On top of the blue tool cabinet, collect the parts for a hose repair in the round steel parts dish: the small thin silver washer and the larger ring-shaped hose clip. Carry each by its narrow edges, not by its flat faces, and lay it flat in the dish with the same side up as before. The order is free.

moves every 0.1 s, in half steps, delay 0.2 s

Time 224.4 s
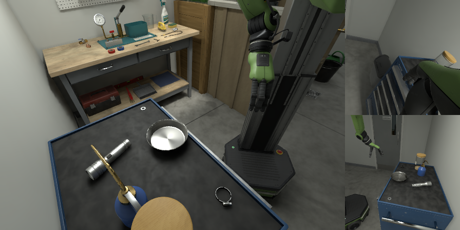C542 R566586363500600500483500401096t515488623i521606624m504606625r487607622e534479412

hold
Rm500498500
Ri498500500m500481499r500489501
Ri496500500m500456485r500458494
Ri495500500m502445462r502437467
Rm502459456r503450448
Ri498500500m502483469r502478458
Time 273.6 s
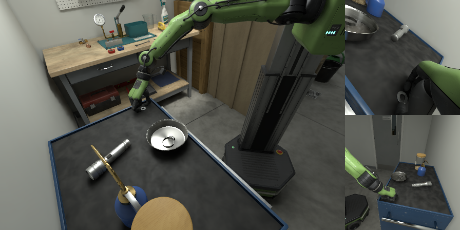C542 R459625401504600495441498419016t517525606i517569608m506544574r490540566e527541447

R497500499t500499500
hold
hold
hold
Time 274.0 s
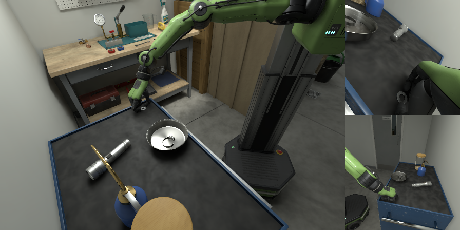C542 R459625401504600495441498419016t517525606i517569608m506544574r490540566e527540447

R499500498499502498500t500505500i500495500
R499500498499504498500
Ri501495500
Ri501495500
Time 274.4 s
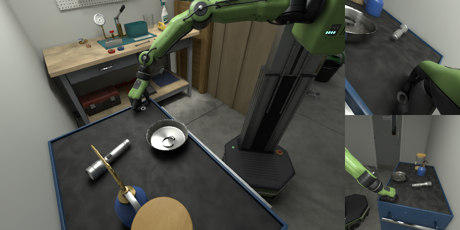C542 R459625401505600494441498420013t517527606i517566608m506544574r490540566e527540447

Rt501501500i501495500
Rt500498500i500499499
Rt500501498i500498498m500500498r500500499
Rt500504498i500497498m500500497r500500497
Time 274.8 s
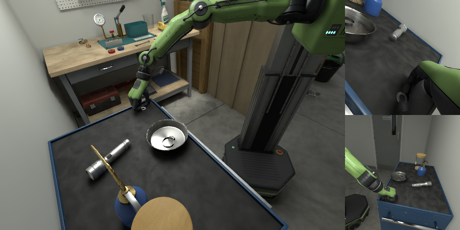C542 R459625401505600494440498420009t517528607i518562608m506544574r490540566e527540446

R500498500500498500500t501506498i501494498m500500497
R500490500500492500500m500500497r500500497
R500482500500488500500t500504498m500500497r500500497
R499476498500484500500m500500497
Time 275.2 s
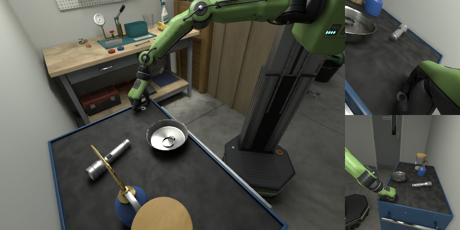C542 R459625401505600495441498419009t518529607i518563608m506544571r490540563e527540446

R499470498500482500500m500500497r500500497
R502468499502480499500
R500472500502484499500m500500497r500501497
R500484500500492500500
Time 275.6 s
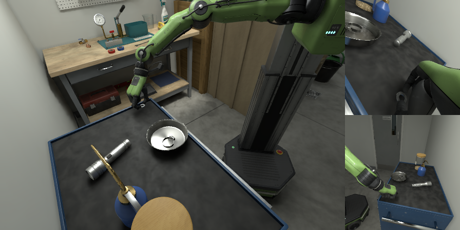C542 R459620401505600495451498413009t518529607i518563608m506544567r490540560e527540446

Rm500500497r500501498
hold
hold
Rm500501499r500501499
hold
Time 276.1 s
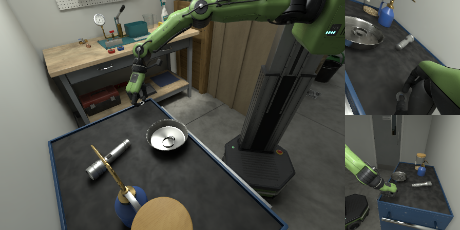C542 R459617401505600496456499410009t518529607i518563608m506544563r490542557e527539445

R503496492500498500500
R506490483499496498500
R515482460499492498500
R521474438500486500500
R531470419500484500500
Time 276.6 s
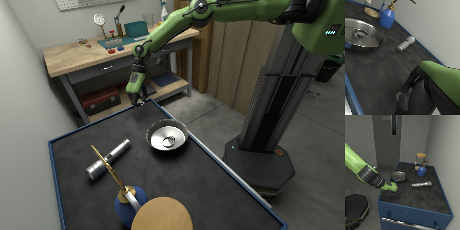C542 R460616398506600496457499410009t518529607i518563608m506545563r490543556e527538444

R539470408500484500500
R547474405500484500500
R553478404500486500500
R558486407499492498500
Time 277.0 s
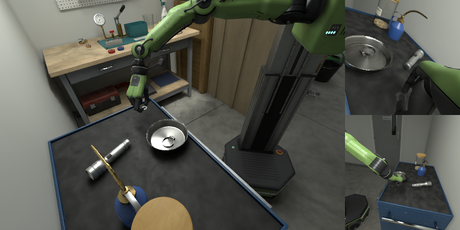C542 R466610381507600496468499405009t518529607i518563608m506545563r490543556e527533437

R561494410499496498500
R563506424
R560518440498502501500
R547520460
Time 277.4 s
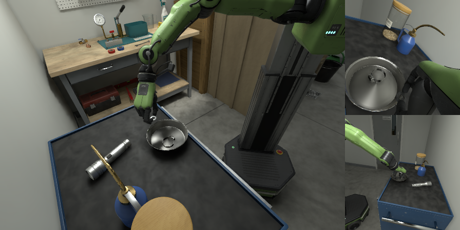C542 R478608362507600497473499404009t518529607i518563608m506545563r490543556e528526428

R530516478498502501500
R516510492498502501500
R506504498
hold
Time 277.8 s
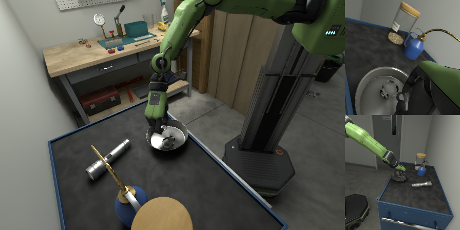C542 R487612355507600496471499404009t518529607i518563608m506545563r490543556e529523424

hold
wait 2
R500502500
R500506500500504500500
R500510500502506499500
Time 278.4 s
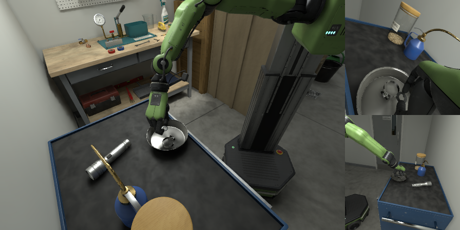C542 R487612354506600496471498404009t518529607i518563608m506545563r490543556e529523424

R500512500500508500500
R500512500500508500500
R500512500500508500500
R500510500500508500500
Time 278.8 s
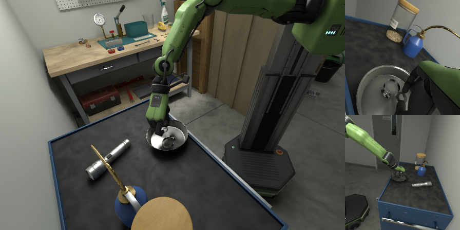C542 R487614355506600496466498406009t518529607i518563608m506545563r490543556e529523424

R500512500500510500500
R500512500500510500500
R500512500500510500500
R500510500500510500500
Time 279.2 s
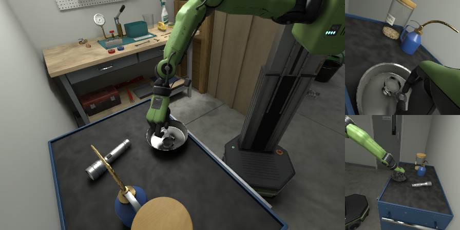C542 R487616355506600496460499408009t518529607i518563608m506545563r490543556e529524423

R500510500500510500500
R500512500500510500500
R502512499500510500500t498504498i501493496r500501500
R500512500500510500500
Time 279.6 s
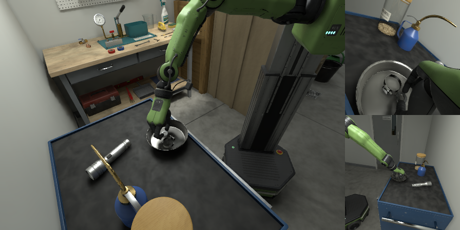C542 R487619355506600495453499412009t518529607i518563608m506545563r490543556e529524422

R500510500500510500500
R501512502498510501500
R503512501498510501500t500503498i501494497
R501512502500510500500t500501498i501495498
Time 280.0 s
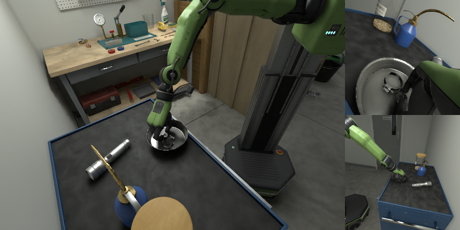C542 R487621355505600495447499415009t517529607i518562608m506545563r490543556e530525421

R500514500502508499500m500500501r500499501
R499500498500496500500t500502499i501494498
hold
hold
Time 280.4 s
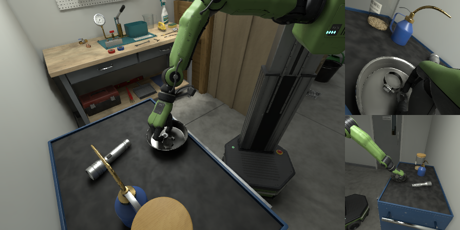C542 R487622355504600495442498419010t516529606i518563608m506545563r490543556e530525419

R501500502500500500500
hold
hold
Rt500501499i501497498
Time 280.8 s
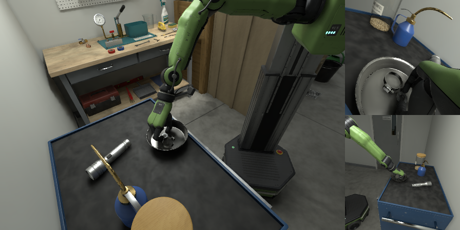C542 R487622355505600494444498417009t517529607i518563608m506545564r490543557e530525420

Rt500501500i500499500
Rt500498500i500501500
Rt500497500i500503500
Rt499495500i499505500
Rt499495501i499506500m500499502r500499502
Rt500495501m500499505r500499505
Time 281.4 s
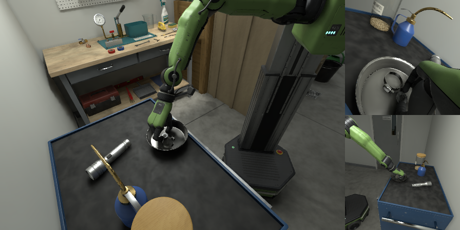C542 R487622355505600494444498417012t517528606i518565608m506545564r490543557e530525420

Rm500499507r500499505
R502498499500498500500t501497500m500500506r500499505
R502490499500492500500m500500505r500499504
R500478500500482500500t501499500i500499500r500499503
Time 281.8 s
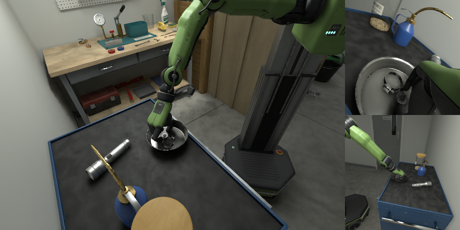C542 R487622355505600494444498417018t516523607i517570608m506543570r490541562e530525420

R500466500500472500500t500503500m500500502r500500502
R500458500500468500500
R500458500499468498500
R499460503499472498500
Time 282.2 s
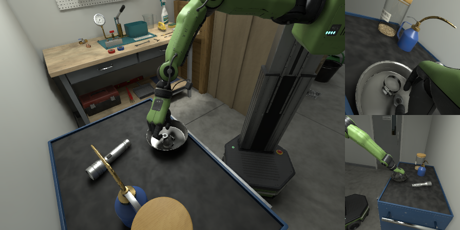C542 R487617355506600495457498410018t517523607i517569608m506543574r490540565e529524422

R500462504499474498500
R499454509499472496500t499493500i499508500
R496440519498470490500t498489502i498511501
R493430531498474484500
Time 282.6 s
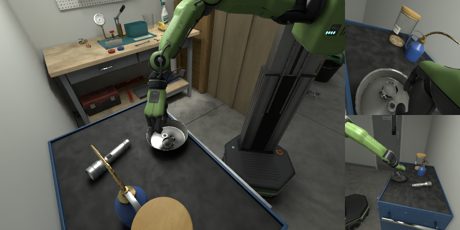C542 R486609355508600496477498403017t517524607i517569608m506543574r490540566e529523425

R492434540498484479500
R491444544500494477500
R493458543500502477500
R495468536499506481500
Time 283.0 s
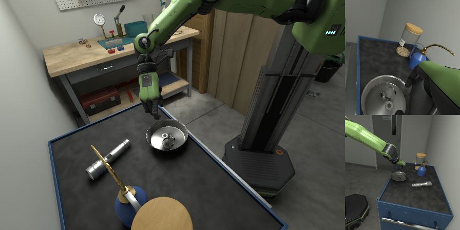C542 R485595362520598496492498400033t515514609i515580609m506543574r490541566e529523427

R497480525499504487500e498506511
R499490513501502491500
R500498504500502496500
R500498500
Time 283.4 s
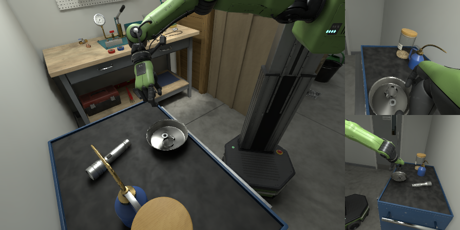C542 R484589368531595494489498401033t515514609i515580609m506543574r490541566e528523430

hold
hold
hold
hold
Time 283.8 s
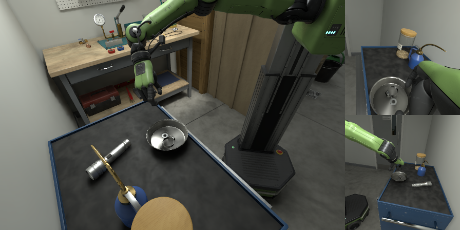C542 R484589369533594494489498401033t515514609i515580609m506543574r490541566e528524431

hold
hold
hold
hold
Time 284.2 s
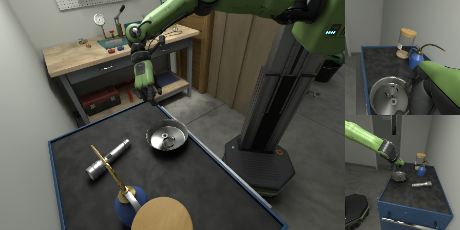C542 R484589369533594494489498401033t515514609i515580609m506543574r490541566e528524431

hold
hold
hold
hold
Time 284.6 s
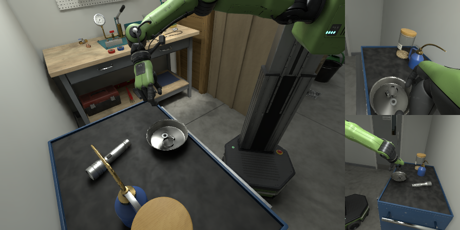C542 R484589369533594494489498401033t515514609i515580609m506543574r490541566e528524431

done
